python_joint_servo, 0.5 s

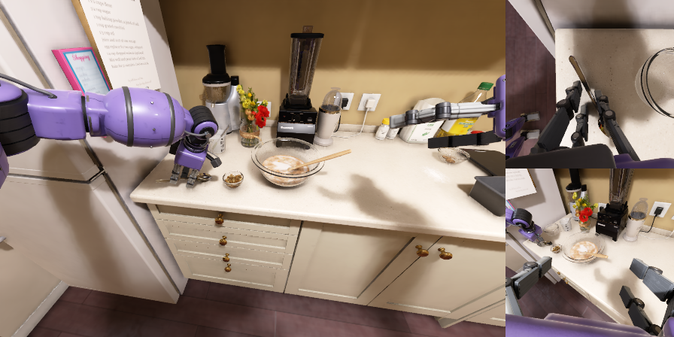R joints 36 82 28 123 -84 68 24, 557 -246 302, 66 53 -54, 46 -85 -27, 128. L joints 114 70 -95 93 -103 90 -29, 645 319 37, 8 46 -88, 98 14 16, 21. Torso joints 422. Camera 191 12 451, 79 11 -60, 14 -99 0
right.servo_j([0.631, 1.426, 0.481, 2.150, -1.471, 1.181, 0.418])
right.gripper.move(0.128)
left.servo_j([1.995, 1.213, -1.660, 1.629, -1.804, 1.563, -0.512])
left.gripper.move(0.021)
torso.move(0.422)

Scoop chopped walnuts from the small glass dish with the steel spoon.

left.servo_j([2.007, 1.181, -1.683, 1.640, -1.842, 1.615, -0.482])
left.gripper.move(0.018)
